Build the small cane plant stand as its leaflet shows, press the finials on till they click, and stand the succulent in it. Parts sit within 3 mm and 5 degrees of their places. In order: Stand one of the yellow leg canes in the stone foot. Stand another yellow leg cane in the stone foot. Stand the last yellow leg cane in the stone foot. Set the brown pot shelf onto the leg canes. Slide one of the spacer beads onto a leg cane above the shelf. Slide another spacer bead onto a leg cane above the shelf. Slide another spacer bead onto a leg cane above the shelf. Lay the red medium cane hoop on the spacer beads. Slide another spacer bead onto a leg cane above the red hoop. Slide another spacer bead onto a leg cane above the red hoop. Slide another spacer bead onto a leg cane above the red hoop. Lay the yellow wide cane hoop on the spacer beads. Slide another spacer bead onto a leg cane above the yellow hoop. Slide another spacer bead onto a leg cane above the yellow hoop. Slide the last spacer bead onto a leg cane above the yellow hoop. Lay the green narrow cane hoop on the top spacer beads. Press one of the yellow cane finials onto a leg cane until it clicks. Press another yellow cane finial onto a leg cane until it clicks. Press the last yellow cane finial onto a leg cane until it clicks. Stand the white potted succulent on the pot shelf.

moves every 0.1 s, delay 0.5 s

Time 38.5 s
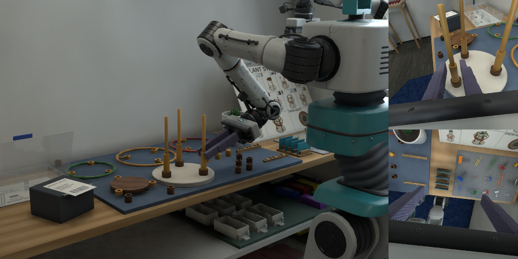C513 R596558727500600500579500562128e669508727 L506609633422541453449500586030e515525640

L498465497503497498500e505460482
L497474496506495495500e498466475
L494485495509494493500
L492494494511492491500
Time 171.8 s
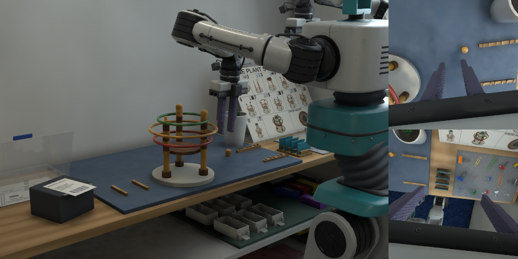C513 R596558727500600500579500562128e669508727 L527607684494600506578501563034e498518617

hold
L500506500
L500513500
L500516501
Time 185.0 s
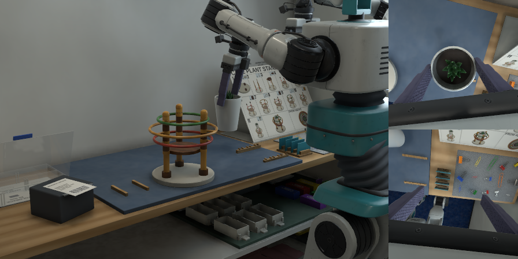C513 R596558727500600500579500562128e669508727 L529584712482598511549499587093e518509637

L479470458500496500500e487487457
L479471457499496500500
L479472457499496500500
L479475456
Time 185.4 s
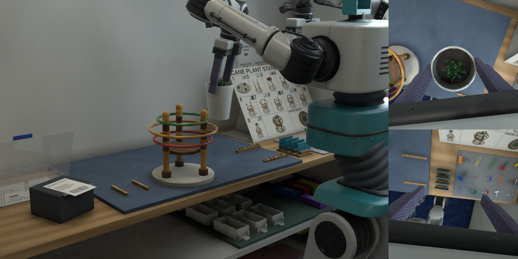C513 R596558727500600500579500562128e669508727 L520571695481598509544500590093e507500620

L478477454500498500500
L477479453e495503454
L477482453499498500500
L477488454499497500500
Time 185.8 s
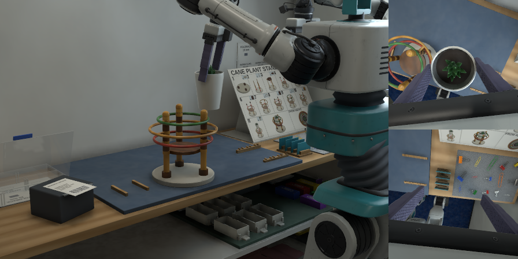C513 R596558727500600500579500562128e669508727 L511558677481598509539500592093e501494602

L478493456
L483497465499498500500
L489500478
L495500490
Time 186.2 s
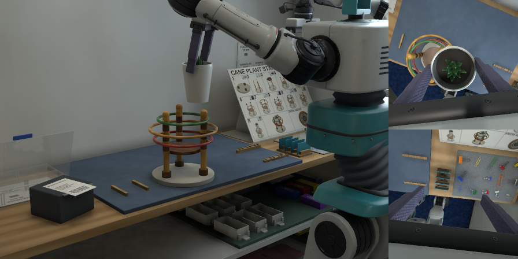C513 R596558727500600500579500562128e669508727 L501549657481598508536499593093e497495581

hold
hold
hold
L500506501500500501500
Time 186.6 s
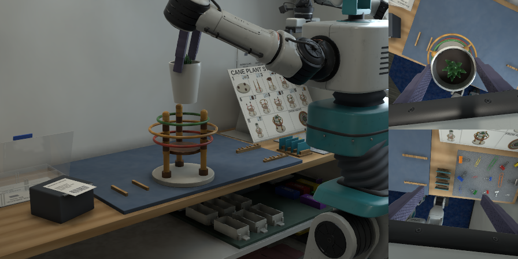C513 R596558727500600500579500562128e669508727 L492547640481598507533500594093e495502565

L500514501e499503497
L500523500e499505496
L500529500
L501533500
L501534500
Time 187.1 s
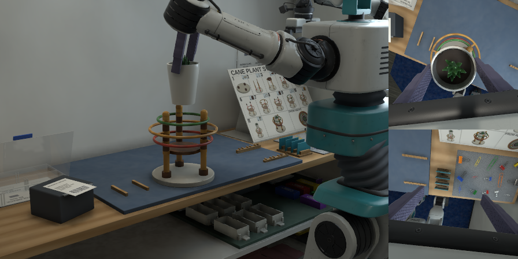C513 R596558727500600500579500562128e669508727 L491547638481598507533500594093e495503563

L501534500500500500500
L501532500
L501525500
L500518499
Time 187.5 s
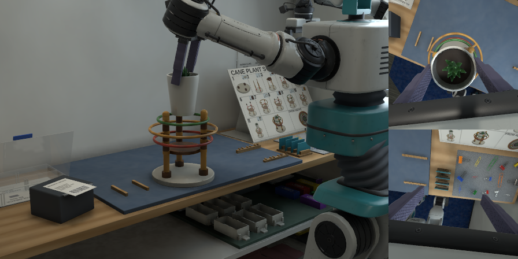C513 R596558727500600500579500562128e669508727 L491558639480598507533501594093e494506561

L501509499
hold
hold
hold
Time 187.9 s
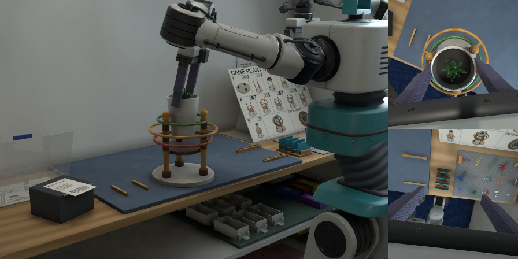C513 R596558727500600500579500562128e669508727 L491573639479598507533500594093e492512560

hold
L500500500
L500503500e501497500
L500504500
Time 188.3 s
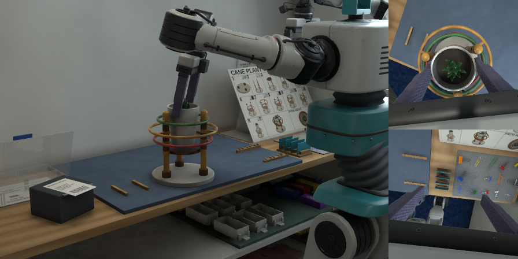C513 R596558727500600500579500562128e669508727 L491579639480598507533501594093e492514560

L500504500500500500515
L500503500
hold
hold
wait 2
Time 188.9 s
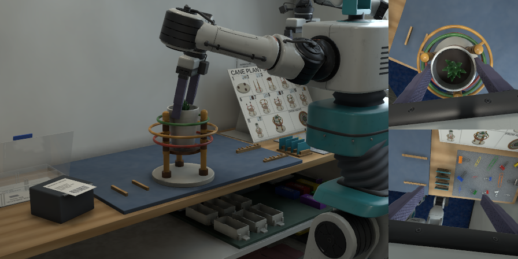C513 R596558727500600500579500562128e669508727 L491580639480598507533500594093e492513560

L500499500
L500494500
L501487499
L502478498
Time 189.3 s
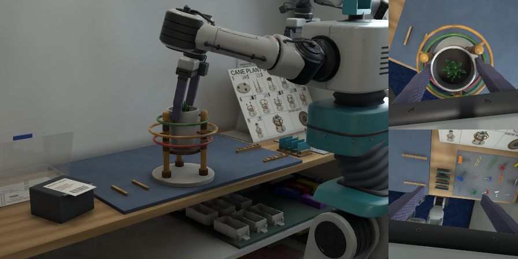C513 R596558727500600500579500562128e669508727 L491581639480598507533500594107e492514560

L503470496
L508468489503500503500
L514470482507500506500
L518473478508500507500
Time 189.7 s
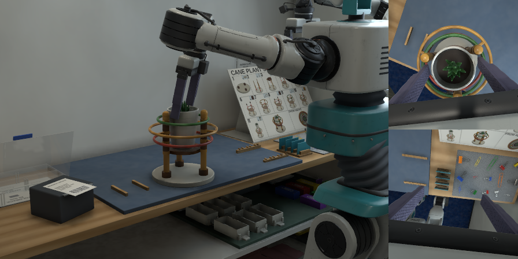C513 R596558727500600500579500562128e669508727 L491579639480598507533500594108e492513560

L518477478508500506500
L514484483506500505500
L509490489503500503500
hold
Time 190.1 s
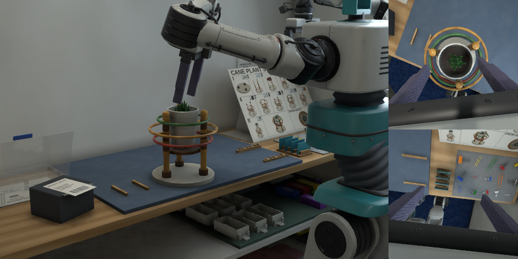C513 R596558727500600500579500562128e669508727 L494566635477597510533498594108e493512557

L501499499
hold
hold
hold
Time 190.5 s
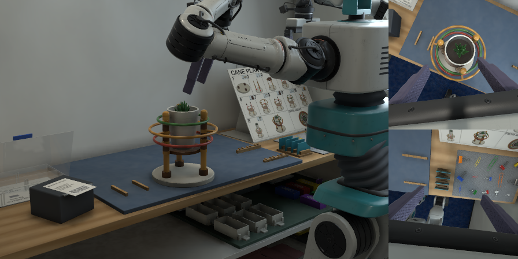C513 R596558727500600500579500562128e669508727 L500557627468592521534490594108e497517546

hold
hold
hold
hold
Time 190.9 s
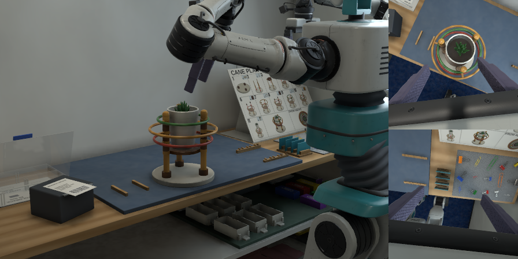C513 R596558727500600500579500562128e669508727 L501556626468592521534490594108e497517545

hold
hold
hold
hold
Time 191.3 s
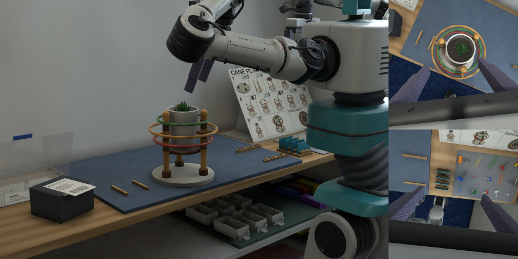C513 R596558727500600500579500562128e669508727 L501556626468592521534490594108e497517545

hold
hold
hold
hold
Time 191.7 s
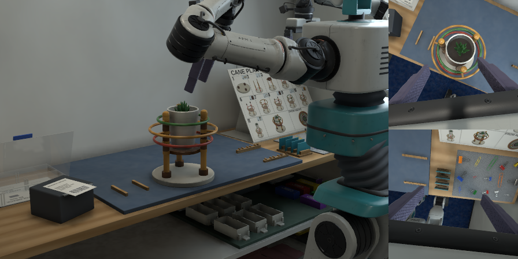C513 R596558727500600500579500562128e669508727 L501556626468592521534490594108e497517545

done
